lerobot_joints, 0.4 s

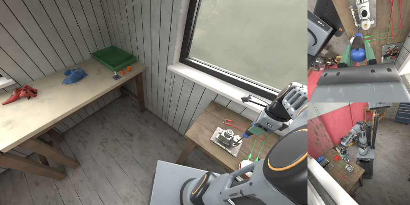R joints 35 -4 117 -1 67 90, 336 -193 1039, -1 0 -100, 83 -56 -1, 31. Torso joints 451. Base. Head 12 49. Camera 15 183 1476, 64 14 -75, 21 -98 0
{"j1.pos": 34.6, "j2.pos": -3.6, "j3.pos": 117.5, "j4.pos": -0.6, "j5.pos": 66.6, "j6.pos": 89.6, "grip.pos": 33, "t1.pos": 451.0, "forward.pos": 0.0, "left.pos": 0.0, "turn_left.pos": 0.0, "pan.pos": 11.9, "tilt.pos": 49.0}

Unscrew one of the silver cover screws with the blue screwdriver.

{"j1.pos": 34.3, "j2.pos": -4.2, "j3.pos": 118.8, "j4.pos": -0.4, "j5.pos": 65.0, "j6.pos": 33.8, "grip.pos": 23, "t1.pos": 450.6, "forward.pos": 0.1, "left.pos": 0.0, "turn_left.pos": 0.0, "pan.pos": 11.9, "tilt.pos": 49.0}
